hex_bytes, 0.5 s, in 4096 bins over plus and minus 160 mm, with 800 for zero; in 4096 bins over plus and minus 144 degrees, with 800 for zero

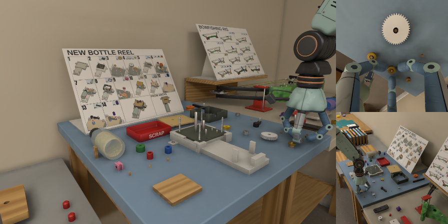R 368 235 557, 0 100 1, 68 0 73, 29, tips 0 -22 133, 19 11 133, -19 11 133. Base. Camera 243, 0 26 97, 100 1 0

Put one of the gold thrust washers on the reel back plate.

800800800800800800EAA8008628007A17D48068747B97FD800800800
